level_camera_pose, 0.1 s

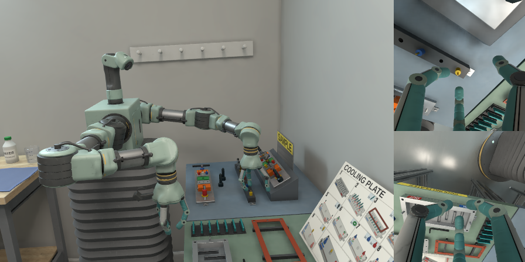R -108 517 867, 0 100 0, 29 0 96, 30, tips 0 -22 147, 20 12 147, -20 12 147. L 204 584 1270, 0 100 0, 88 0 -47, 71, tips 0 74 146, 24 -14 147, -24 -14 147. Base. Camera 1502, -1 25 97, 100 6 0
R473629467500600500529500596030t500500500i500500500m500500500 L551646568500600500588500453071t500500500i500500500m500500500 B500500500

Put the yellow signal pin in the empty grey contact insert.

Rm501500500 Lt500501500
